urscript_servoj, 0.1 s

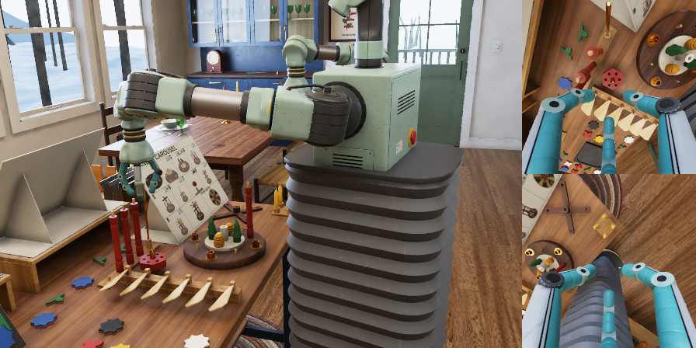R joints 114 69 -99 120 -117 120 -15, 389 -352 356, 0 0 -100, -90 -43 0, 44, tips 0 -30 146, 26 15 147, -26 15 147. L joints 100 26 -114 72 -101 89 -93, 604 191 239, 0 0 -100, -32 -95 0, 48, tips 0 32 146, 28 -16 147, -27 -16 147. Torso joints 486. Base. Camera -333 1087 672, 49 -82 -30, -86 -51 -3
servoj([1.9883, 1.2014, -1.7297, 2.0890, -2.0401, 2.0933, -0.2660]) # right
rq_move(177) # right
set_thumb([0.000, -0.030, 0.146]) # right
set_index([0.026, 0.015, 0.147]) # right
set_middle([-0.026, 0.015, 0.147]) # right
servoj([1.7515, 0.4527, -1.9829, 1.2498, -1.7605, 1.5552, -1.6211]) # left
rq_move(170) # left
set_thumb([0.000, 0.032, 0.146]) # left
set_index([0.028, -0.016, 0.147]) # left
set_middle([-0.027, -0.016, 0.147]) # left
set_torso([0.486])
set_base([0.000, 0.000, 0.0000])

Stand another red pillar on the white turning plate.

rq_move(176) # right
set_index([0.026, 0.015, 0.146]) # right
servoj([1.7227, 0.4463, -2.0056, 1.0135, -1.7240, 1.5840, -1.8609]) # left
set_index([0.027, -0.016, 0.146]) # left
set_middle([-0.028, -0.016, 0.147]) # left
